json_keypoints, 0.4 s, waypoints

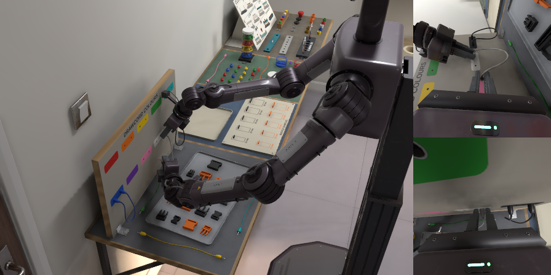R 704 26 145, 53 6 -84, -3 -100 -8, 15. L 652 150 125, 56 -82 -14, 5 20 -98, 10. Base. Camera 83 1332 1276, 26 -74 -63, -95 -33 0
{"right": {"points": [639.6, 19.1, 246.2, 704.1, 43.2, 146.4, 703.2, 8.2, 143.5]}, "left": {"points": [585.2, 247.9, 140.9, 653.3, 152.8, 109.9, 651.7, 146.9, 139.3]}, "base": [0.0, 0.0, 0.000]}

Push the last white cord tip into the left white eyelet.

{"right": {"points": [634.9, 18.5, 250.1, 699.6, 47.3, 150.7, 698.5, 3.1, 147.1]}, "left": {"points": [585.0, 247.9, 140.7, 652.9, 151.9, 114.5, 651.8, 147.9, 134.4]}, "base": [-0.2, 0.0, 0.000]}
